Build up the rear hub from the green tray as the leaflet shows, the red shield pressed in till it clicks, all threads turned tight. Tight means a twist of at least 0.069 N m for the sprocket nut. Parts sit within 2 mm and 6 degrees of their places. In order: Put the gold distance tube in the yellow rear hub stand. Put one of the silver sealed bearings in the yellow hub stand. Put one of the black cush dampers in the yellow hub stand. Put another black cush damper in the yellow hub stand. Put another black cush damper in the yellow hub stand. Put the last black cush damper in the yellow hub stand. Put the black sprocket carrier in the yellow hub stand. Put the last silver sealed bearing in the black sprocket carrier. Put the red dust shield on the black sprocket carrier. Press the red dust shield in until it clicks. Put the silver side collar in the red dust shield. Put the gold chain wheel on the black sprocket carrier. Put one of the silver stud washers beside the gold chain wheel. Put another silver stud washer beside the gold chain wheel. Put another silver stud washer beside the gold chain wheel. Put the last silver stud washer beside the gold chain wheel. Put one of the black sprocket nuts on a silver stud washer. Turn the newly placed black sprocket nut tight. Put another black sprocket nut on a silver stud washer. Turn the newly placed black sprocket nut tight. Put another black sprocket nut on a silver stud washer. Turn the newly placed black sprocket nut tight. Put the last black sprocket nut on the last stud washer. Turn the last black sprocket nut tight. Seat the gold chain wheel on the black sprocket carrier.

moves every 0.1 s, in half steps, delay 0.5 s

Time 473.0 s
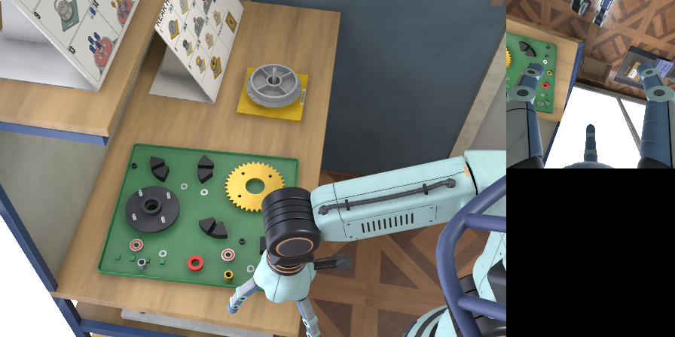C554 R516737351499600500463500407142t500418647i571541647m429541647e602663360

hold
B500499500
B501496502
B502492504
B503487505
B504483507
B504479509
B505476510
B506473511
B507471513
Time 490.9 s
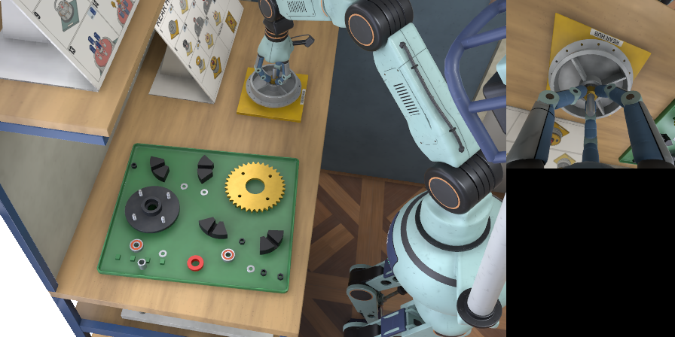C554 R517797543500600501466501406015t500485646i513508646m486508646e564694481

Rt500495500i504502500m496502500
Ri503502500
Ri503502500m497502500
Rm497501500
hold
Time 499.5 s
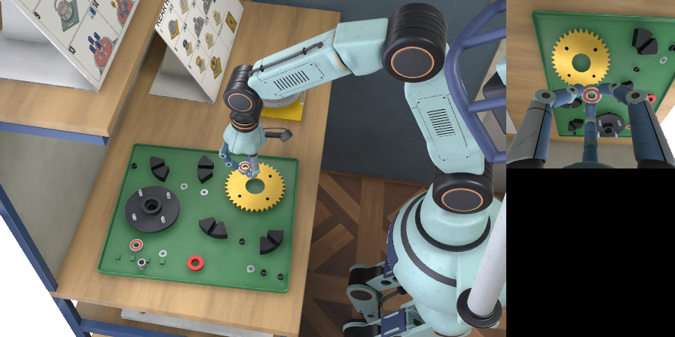C554 R500782459500600499443499418026t500480646i519511646m481511646e571673440

R529502629501520499500
R530502631503518500500
R530500631503514500500
R526500623503512500500
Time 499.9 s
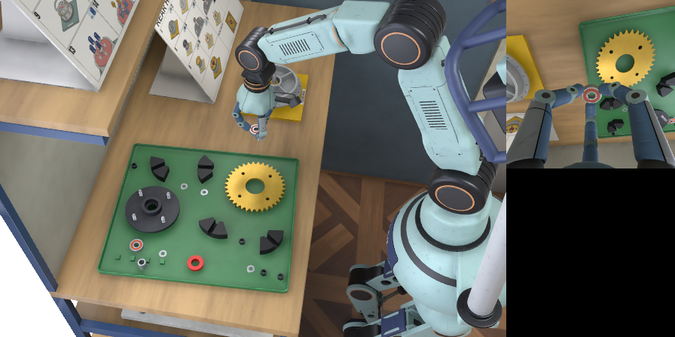C554 R506782488500600500429500430026t500480646i519511646m481511646e571675449

R524500612501510499500
R520500592500508500500
R514500565501506501500
R509502537
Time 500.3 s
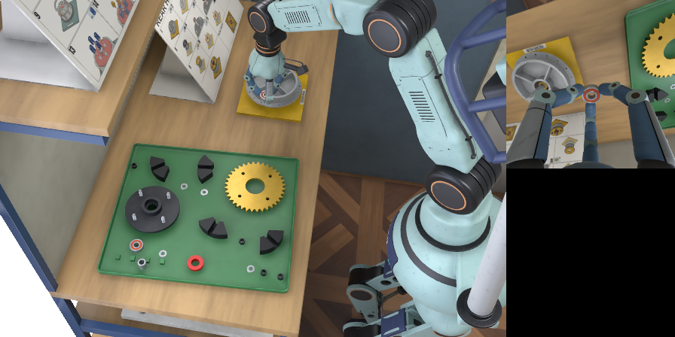C554 R512782517500600500419500441026t500480646i519511646m481511646e569680462

R503502516
hold
R500508500
R501514499
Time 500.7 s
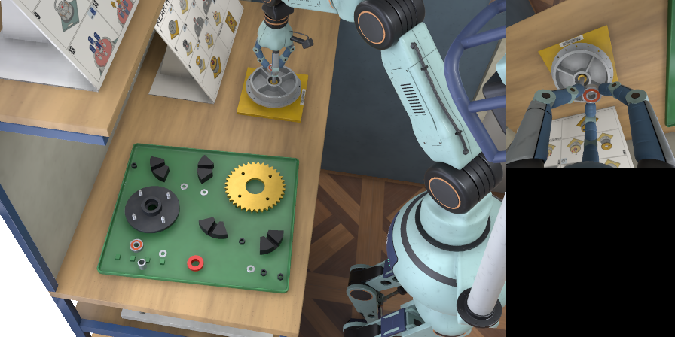C554 R517782540500600500415500447026t500480646i519511646m481511646e568688475

hold
R499502499
hold
hold
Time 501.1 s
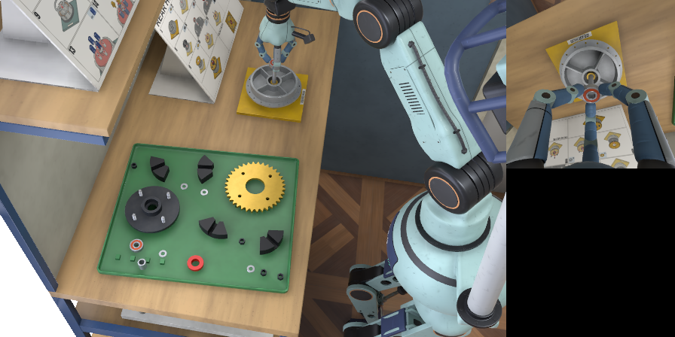C554 R517783543500600500415500447026t500480646i519511646m481511646e567690478

hold
hold
hold
hold
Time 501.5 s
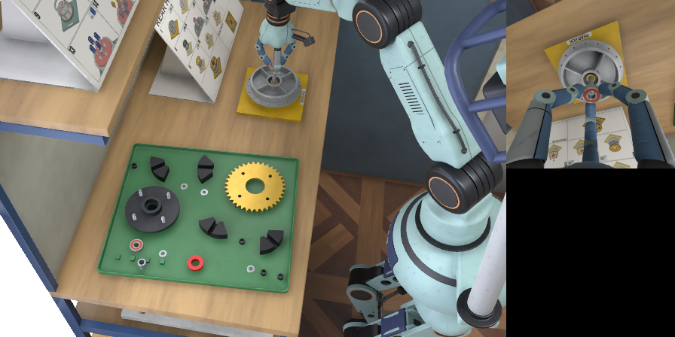C554 R517784543500600501415500447026t500480646i519511646m481511646e567690478

R500500503
R500502503i490493495m512494494
hold
R500504500
R500510500
R500518500
R500526500
R500532500
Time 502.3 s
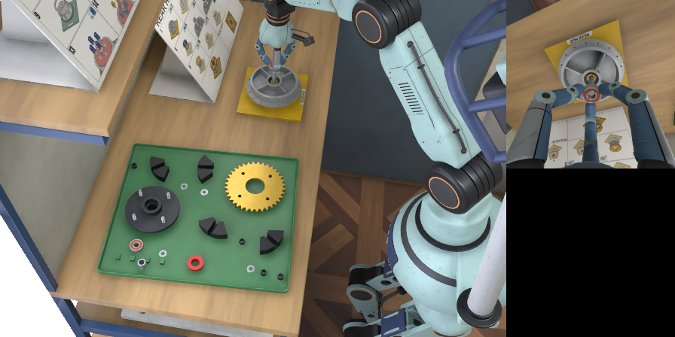C554 R517785543500600501415500447026t500480646i519511646m482511646e567690479

R500536500
R500534500
R500530500
R500520500
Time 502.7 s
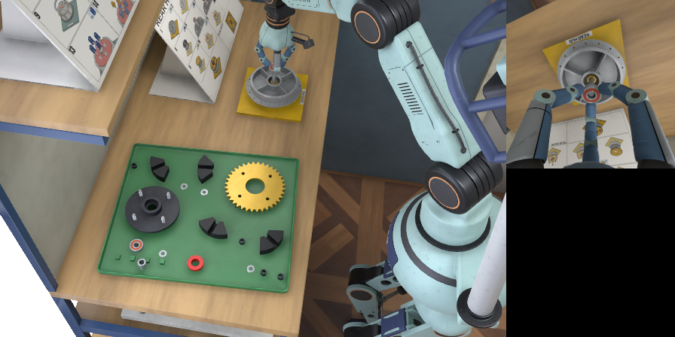C554 R517788543500600501415500447026t500480646i520511646m482511646e567691479

R500512500
hold
hold
Rt500506498i492496497m508495497
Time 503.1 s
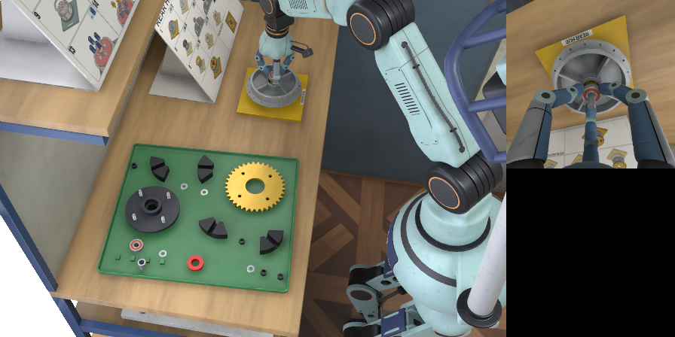C554 R517795543500600501415500447026t500480646i520511646m482511646e565693481

Rt500502499i497499499m503498499
Rt500499500i501501500m499501500
Rt500497500i503502500m497502500
Rt500496500i504502500m496503500
Rm497502500
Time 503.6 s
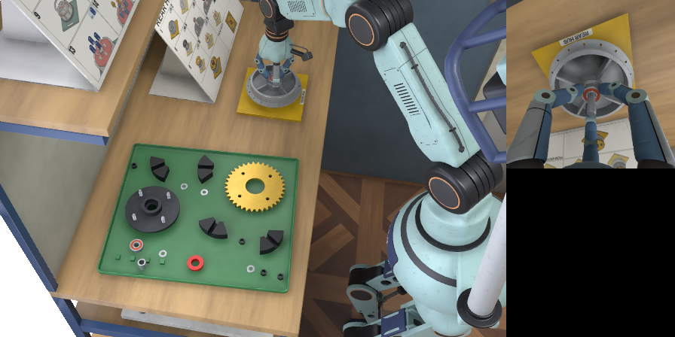C554 R517797543500600501415500447026t500480646i520511646m482511646e565694482

Ri501500500
Rt500498500
hold
Ri499500500
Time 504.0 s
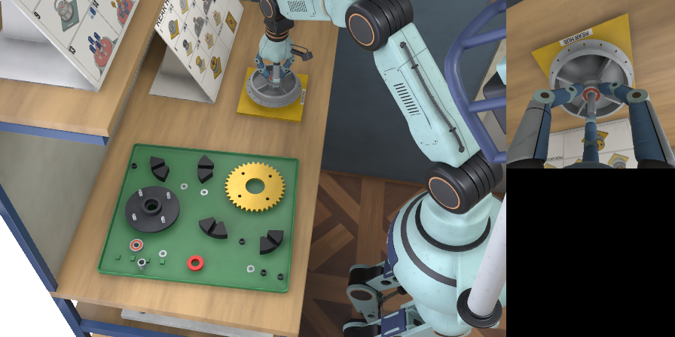C554 R517797543499600501415500447030t500478647i521512646m481512646e565694482

hold
Rt500499500
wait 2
R501486486t500489500i509505500m491505500
R501474465500498500500
R498478435500494500500
R496490408499490499500
R486498387499486499500
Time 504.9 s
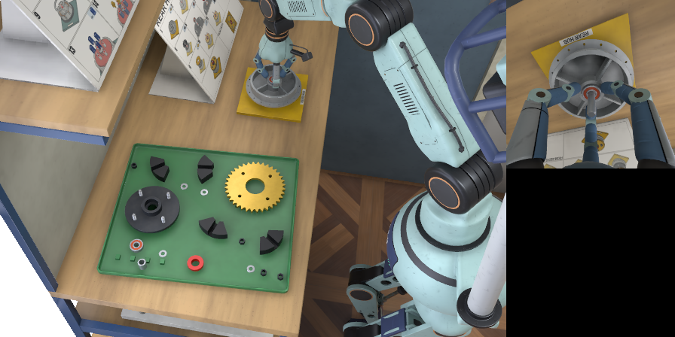C554 R517797543500600501415500447036t500474646i523513646m478514646e564694482

R474500377500482500500
R459500378499480499500
R449500385499478499500
R433500394497474500500
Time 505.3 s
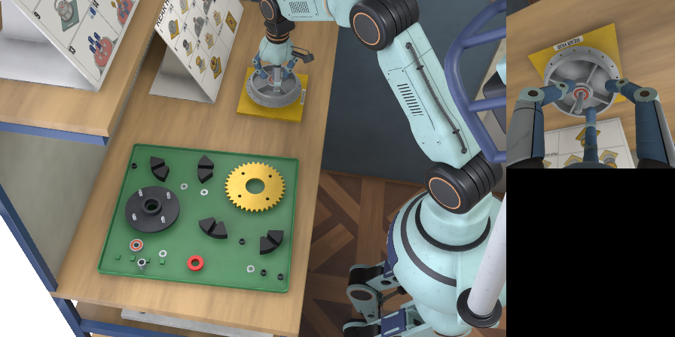C554 R517794535499600501416500445054t500464646i530517646m470518646e566689476

R422500403497474500500
R408500411497478500500
R397500423499482501500
R400502439499486501500
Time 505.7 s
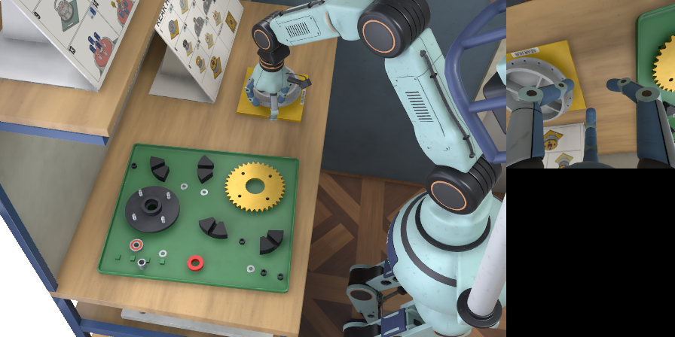C554 R512793509500600501424501435056t500463646i531518646m469519646e566681462

R409502452499488501500
R432500469499492501500
R459502483
R481512493
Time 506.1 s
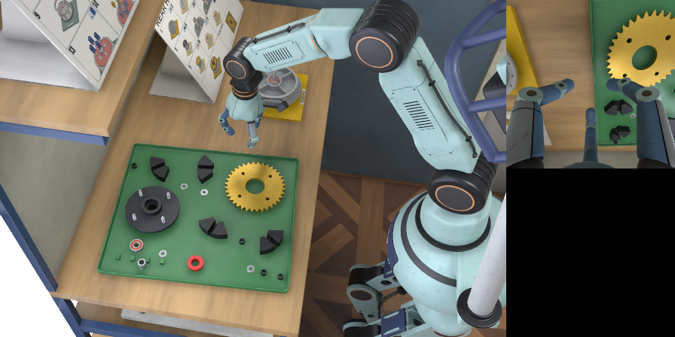C554 R496793487501600500437501422057t500463646i531518646m469519646e560683454

R496522498500498500500
R501528501
R501526501
R500514500
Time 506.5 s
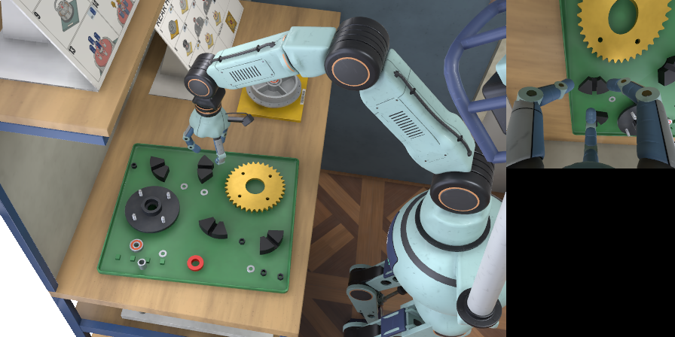C554 R477794475501600500445500417057t500463646i531518646m469519646e550690451

R500504500
hold
hold
hold
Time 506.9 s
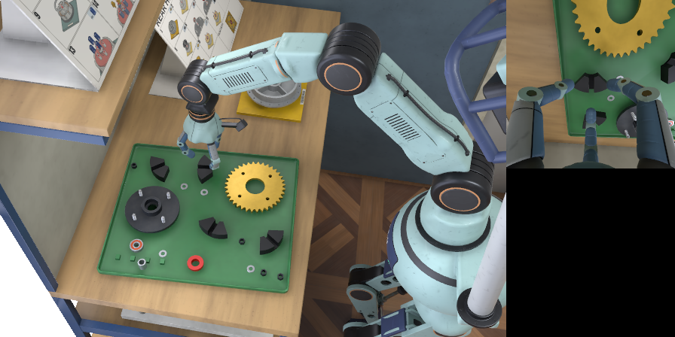C554 R474798474501600500445500416057t500463646i531518646m469519646e547693451

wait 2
R500506500
R499512499
R497522497500500503500
R497530497
R499534499
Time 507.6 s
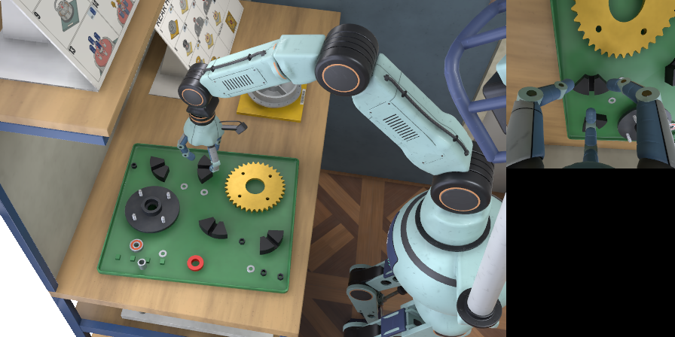C554 R474800474501600500445500416057t500463646i531518646m469519646e546694451

R497532500
R500524500
R500514500
hold
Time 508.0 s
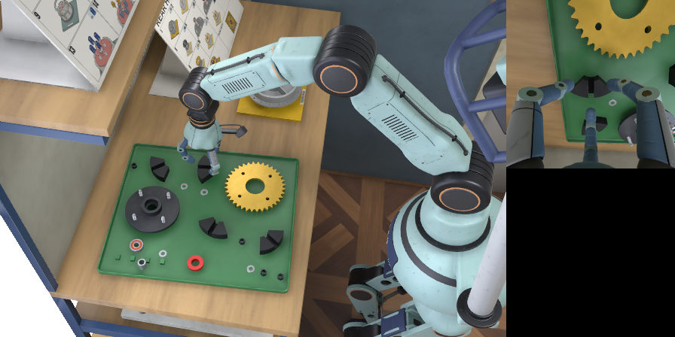C554 R474803474500600500445500416057t500463646i531518646m469519646e545695451

hold
Rt500505500i496498500m503497500
hold
Rm504498500
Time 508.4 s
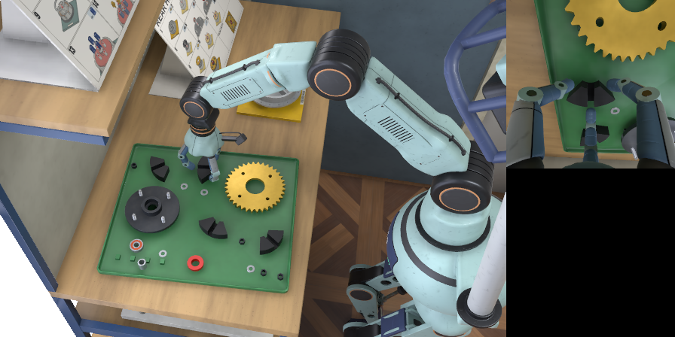C554 R474809474499600500445500416057t500463646i531518646m469519646e543698452

Rt500505500i496498500m504498500
Rt500504500m504498500
Rt500504500i497498500
Rt500502500i497498500m503498500
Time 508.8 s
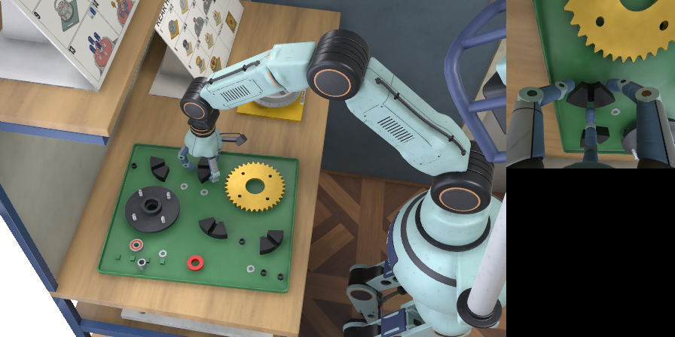C554 R474810474499600500445500416053t500465646i530517646m470518646e543698452

Rt500499500i501500500m504498500
Rt500501500i500500501m499500500
Rt500504499i496498499m503498499
hold
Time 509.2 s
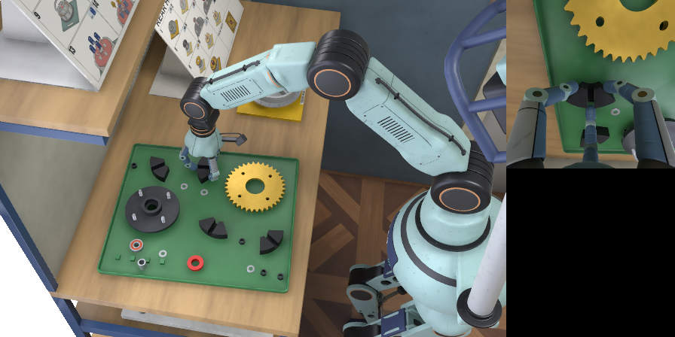C554 R474810474499600500445500416043t500471647i526515646m474515646e543698452

Rt500504499m504498499
Rt500504499i496497499m504497499
hold
hold
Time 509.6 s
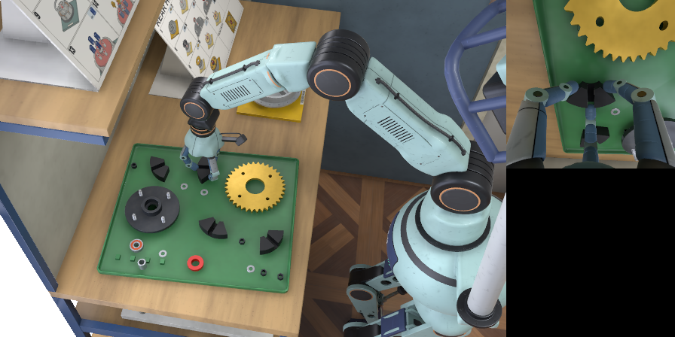C554 R474810474499600500445500416043t500471647i526515647m475514647e543698452

R501482513
R504462529
R509436553500502500500
R515422575500504500500
R522436598500504500500
R531464611499504499500
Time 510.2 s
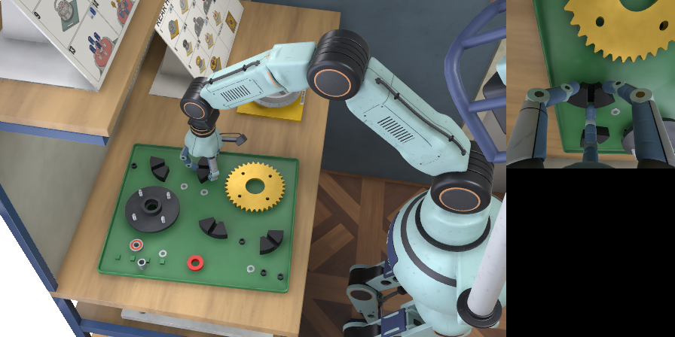C554 R474809474499600500445500416040t500472647i525514647m476514646e543698452

R540486617499506499500
R548496615501506499500
R556500608503506500500
R563500607501508501500
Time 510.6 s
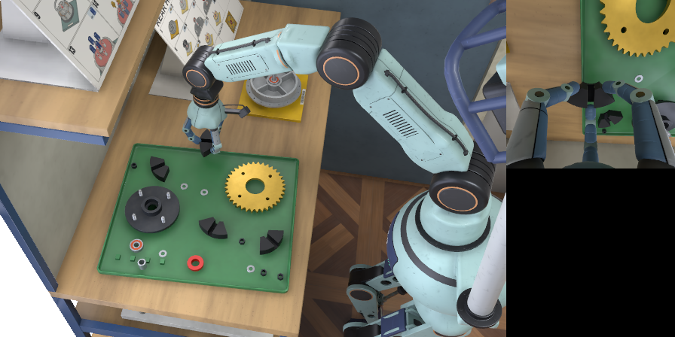C554 R476795488499600500444499417040t500472647i525514647m476514646e548694456

R570500604500506500500
R572500594501504499500
R570502582501504499500
R558500563
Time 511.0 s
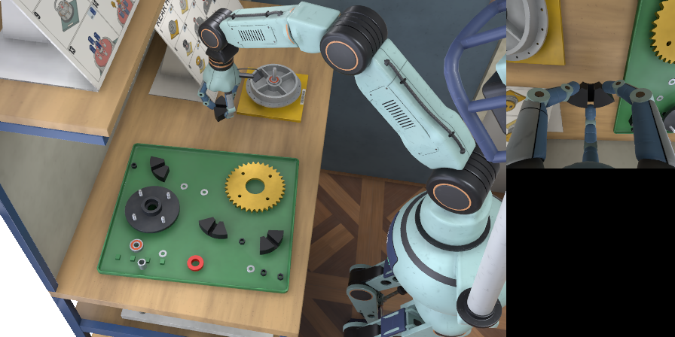C554 R485792513500600500441499420040t500473647i525514647m476514646e551696467

R543500542500502500500
R527500524
R512500511501502499500
R503500503
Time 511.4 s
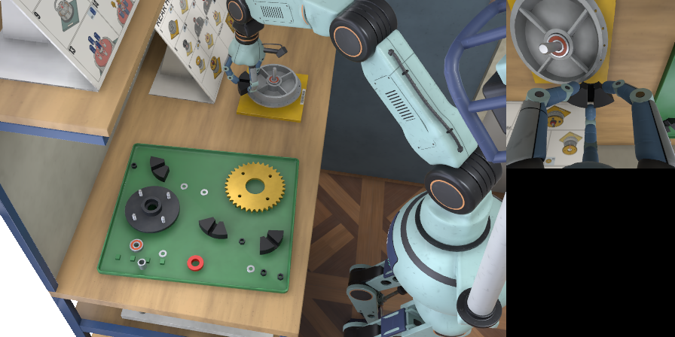C554 R500792536500600500437499422040t500473647i525514647m476514646e557698477

R499506499
R499512499
R500510500
hold
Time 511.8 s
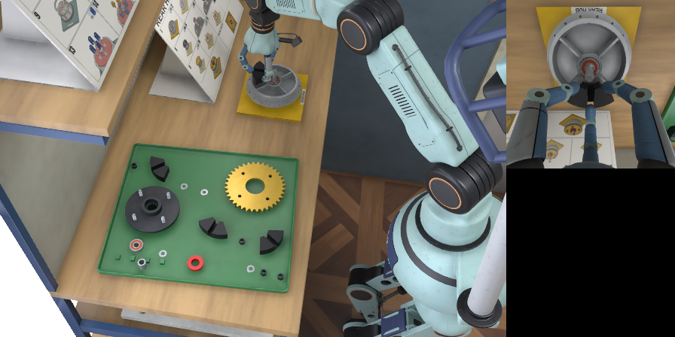C554 R508792544499600499436499423040t500473647i525514647m476514646e561698483

hold
Ri498497499
hold
hold
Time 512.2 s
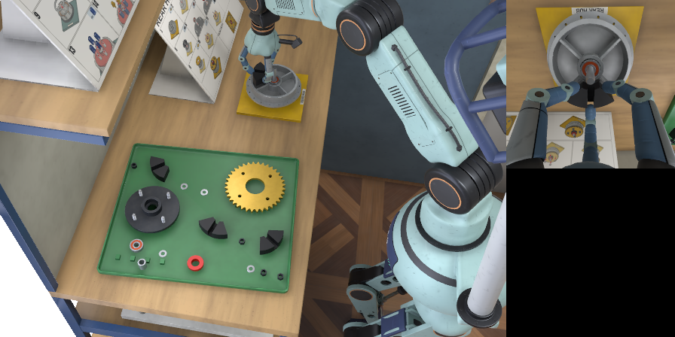C554 R508794544500600500436500423040t500473647i525514647m476514646e561699483

hold
R500500500497496503500
R500502500496494504500
R500506500
R500510500499500501500
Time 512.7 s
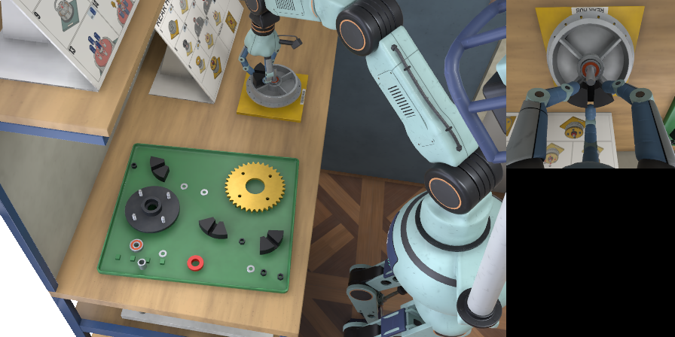C554 R508794544500600500436500423040t500473647i525514647m476514646e561699483

R500514500
R500514500
hold
hold
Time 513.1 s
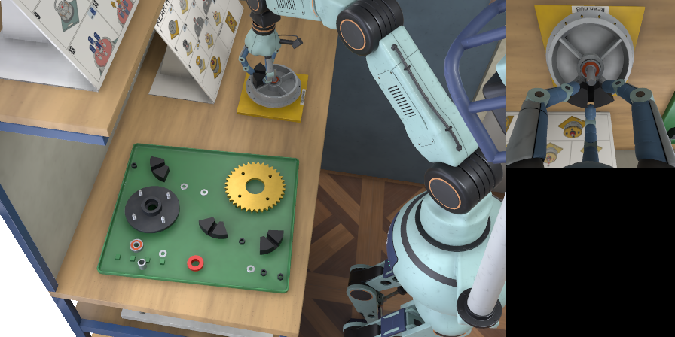C554 R508794544498600498437498422040t500473647i525514647m476514646e561699484

R500500500
hold
Rt500502499i497499499m503499499
Rt500501500i499500500m501500500
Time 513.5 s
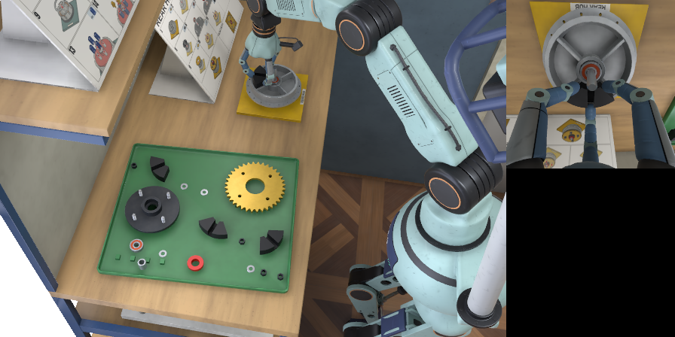C554 R508797544498600497437497422040t500473647i525514647m476514646e561700484

Rt500499500i501501500m499501500
Rt500497500i503501500m497501500
Rt500495500i504502500m495502500
Rm496502500
Rt500497500
hold
Ri500501500
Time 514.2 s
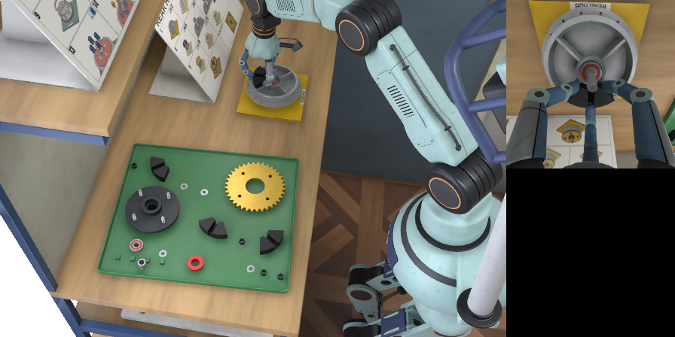C554 R508797544498600497437497422041t500472647i526514647m476514647e561700484

hold
hold
hold
R499482499
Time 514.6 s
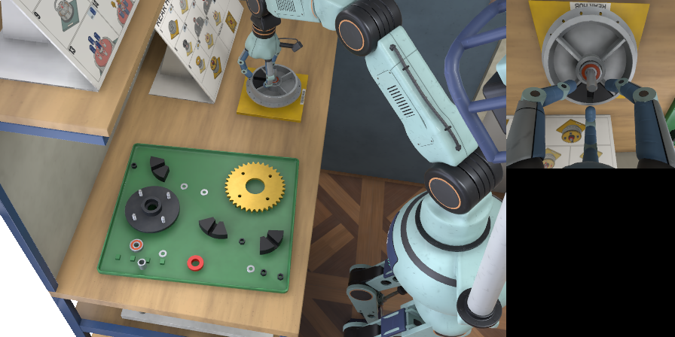C554 R508797544498600497437497422051t500467647i529517647m471516647e561700484

R500462494t500497500i502501500m497502500
R497442479500498500500
R491432454
R486450424500496500500
R484474397500494500500
R482490377500490500500
R484498370501490499500
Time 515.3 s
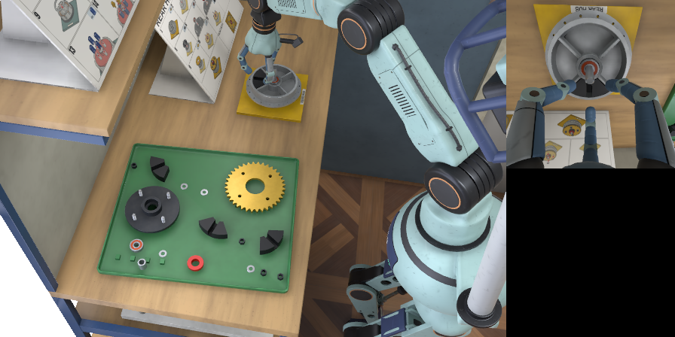C554 R508792543498600497438497422053t500465647i530517647m470517647e561698483

R488500366500488497500
R493500365499486499500
R497500364500484500500
R500500367500482500500
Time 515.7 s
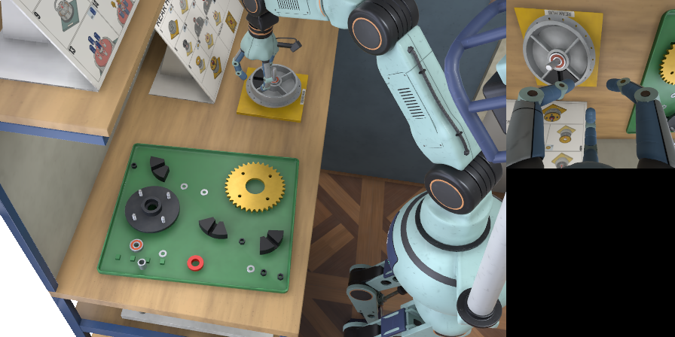C554 R505782524498600498441497419056t500464647i531518647m468518647e564688472

R504500363499482499500
R507500366499484499500
R512500366499484499500
R517500365499486499500
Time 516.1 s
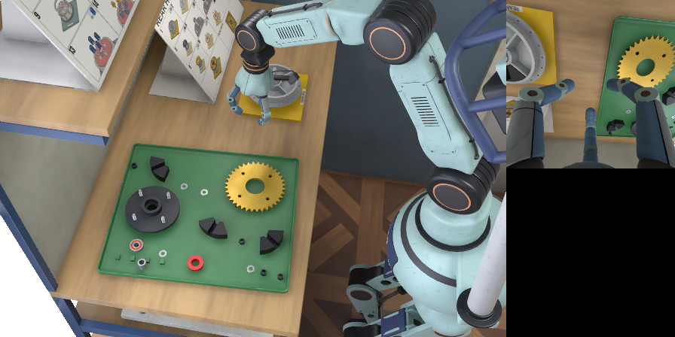C554 R504782495498600499449499414056t500464647i531518647m468518647e568678456

R520500365500488500500
R522502371500490500500
R524502382499492499500
R522506404497494500500
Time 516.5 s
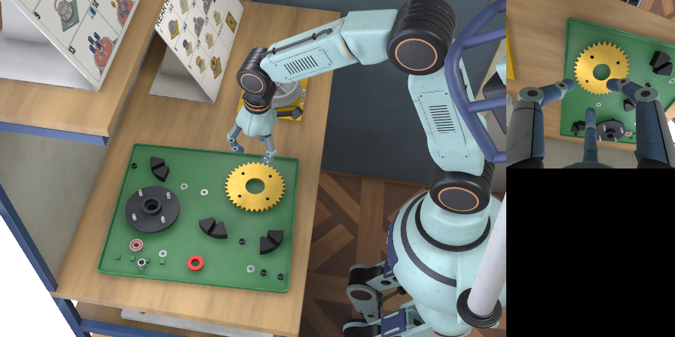C554 R505782465499600500461500408056t500464647i531518647m468518647e574672443

R516524430497496500500
R510542459499498499500
R503560482
R499570496
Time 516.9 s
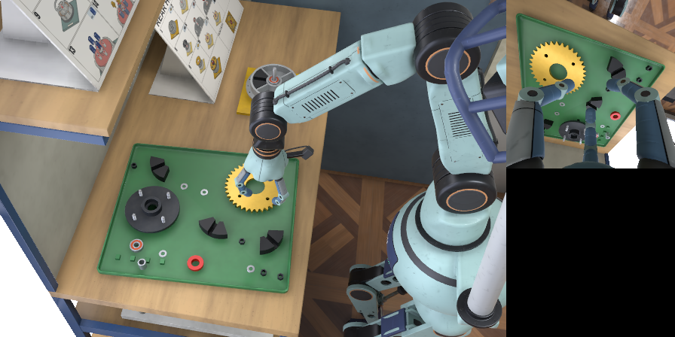C554 R511782436499600501469501405056t500464647i531518647m468518647e581668434

R499556501
R500534500
R500514500
hold
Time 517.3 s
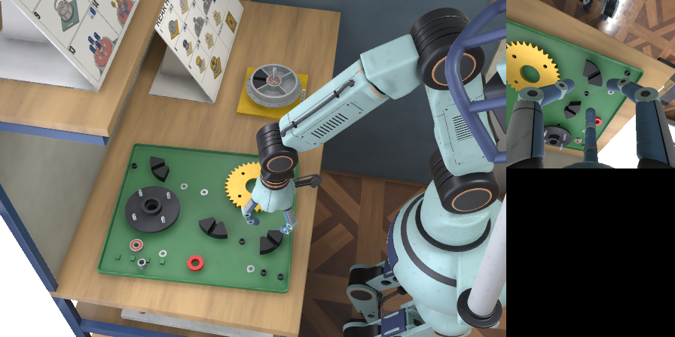C554 R515789422500600501472501404056t500464647i531518647m468518647e581668431

hold
hold
hold
hold
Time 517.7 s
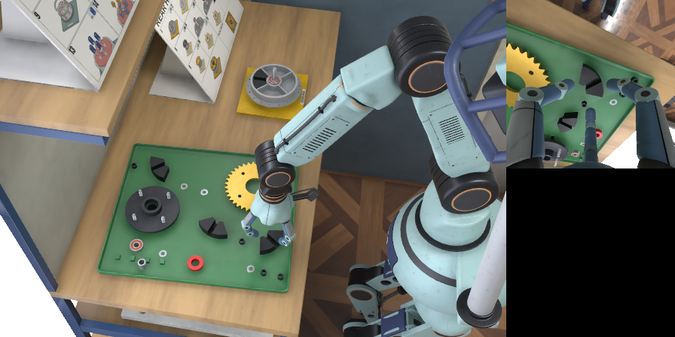C554 R514800422500600500472500404056t500464647i531518647m468518647e572672430

hold
R500506500
R499512501
R497520503
R497530503499500499500
R499534501
R499532499
R499522499
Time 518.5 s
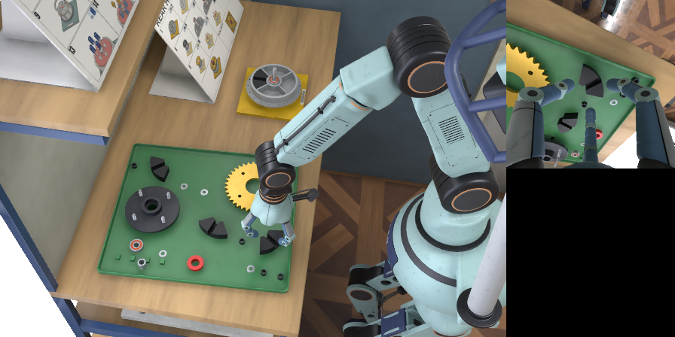C554 R514800422500600500472500404056t500464647i531518647m468518647e572672430

R500514500
hold
hold
Rt500505500i495497500m504497500
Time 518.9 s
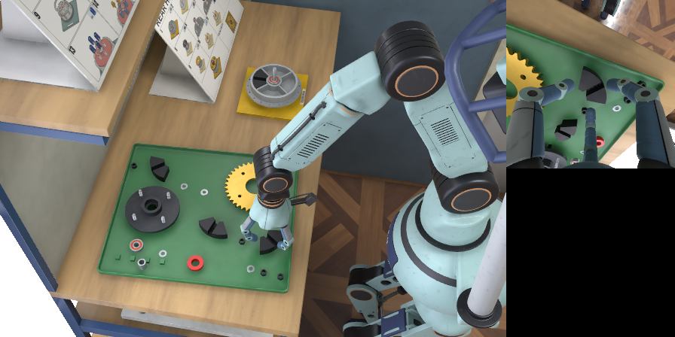C554 R514806423501600500471500404056t500464647i531518647m468518647e567675430

hold
Rt500505500i495497500m504497500
Rt500505500i495497500m505498500
Rt500505500i495497500m505498500
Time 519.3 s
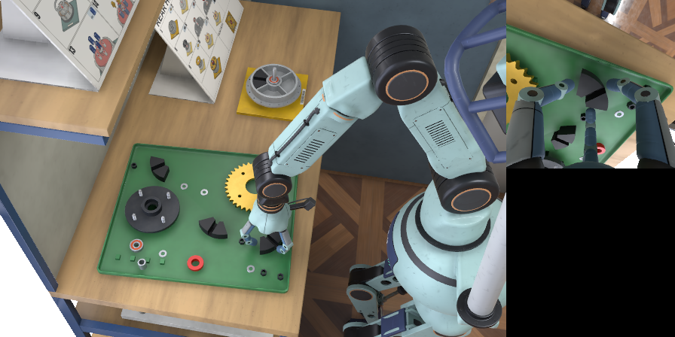C554 R514810423500600500472500404056t500464647i531518647m468518647e564676430

Rt500505500i495497500m505498500
Rt500501499i498499499m501499499
Rt500503498i494497497m504497498
hold
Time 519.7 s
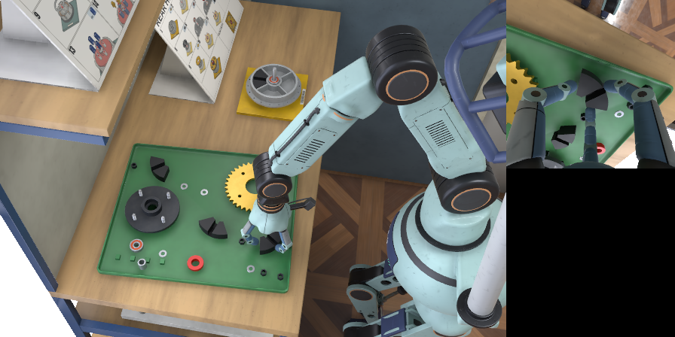C554 R514809423500600500472500404047t500469647i527515647m472516647e564676430

Rt500504499i495497498
hold
hold
R501482513500502500500
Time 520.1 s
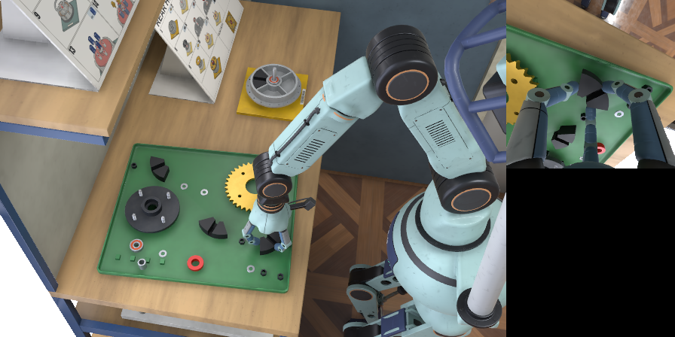C554 R514809423500600500472500404041t500472647i524514648m475515647e564676430

R501462528500504500500
R502438554499510501500
R504422580500514500500
R504436604500518500500
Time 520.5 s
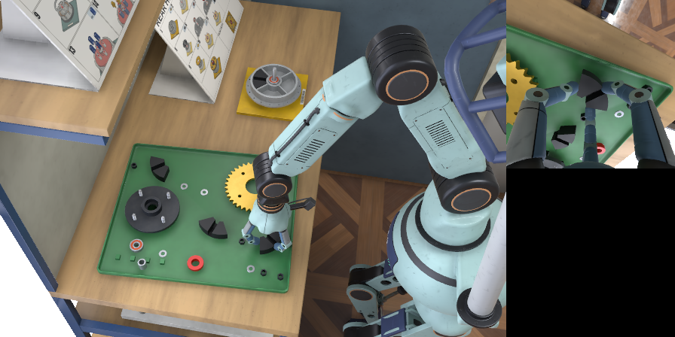C554 R514809423500600500472500404040t500472646i523513646m474514646e564676430

R504464619500524500500
R503484631501530499500
R503496631501534499500
R503502628501538499500
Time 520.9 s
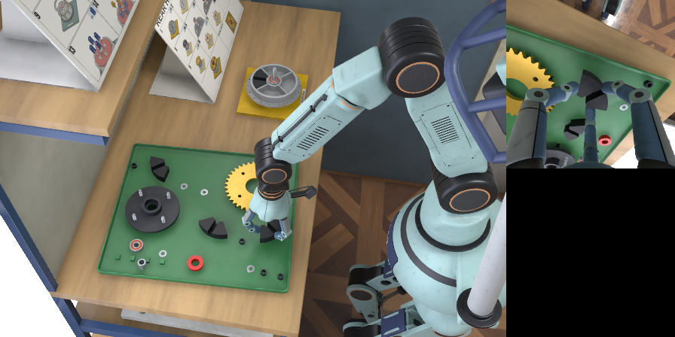C554 R514801429500600499468499405040t500472646i523514646m474514646e571673432

R505502632501540499500
R505502629501540499500
R505502629503540500500
R505502629503538500500
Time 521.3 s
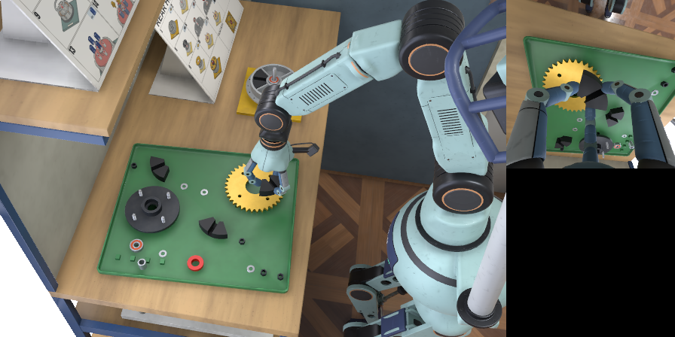C554 R514792455500600499451499413040t500472646i523514646m475514646e577670439

R505502629501536499500i497497499m505499499
R502502629501530499500
R502502626501526499500
R503502609503522500500
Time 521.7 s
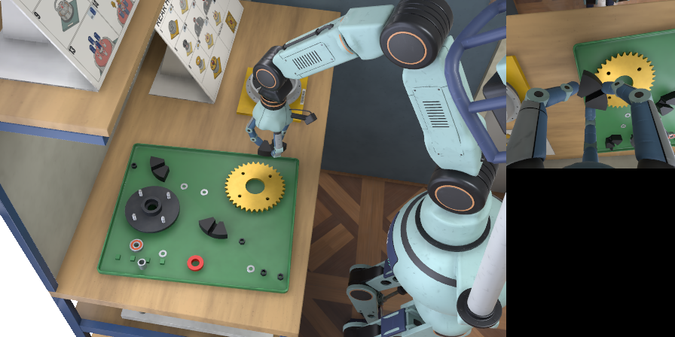C554 R515792483500600498428499431040t500472646i523514646m475514646e572674450

R504502592503518500500
R503500564503512500500
R501500537
R499500517
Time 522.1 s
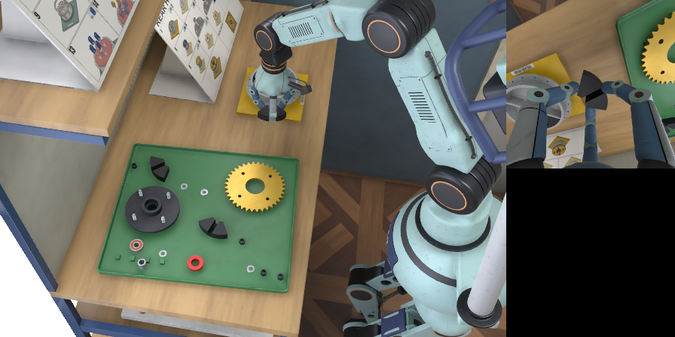C554 R515792512500600498412499452039t500472646i524513647m475514646e568681463

R498502504
R500508500500502500500
R501512499i495498498m503498499
R501510499
